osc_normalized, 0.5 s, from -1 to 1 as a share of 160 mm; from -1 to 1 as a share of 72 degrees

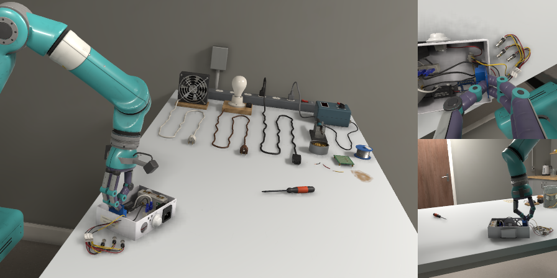R 105 -333 65, -16 5 -99, -89 43 16, 0, tips 0 -5 122, 10 4 123, -10 5 123. Camera -838 -581 573, 94 7 -34, 11 -99 11

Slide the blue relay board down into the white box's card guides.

[0.001, 0.000, -0.003, 0.003, -0.002, -0.003, 1.00, 0.000, 0.000, 0.000, 0.000, 0.000, 0.000, 0.000, 0.000, 0.000]
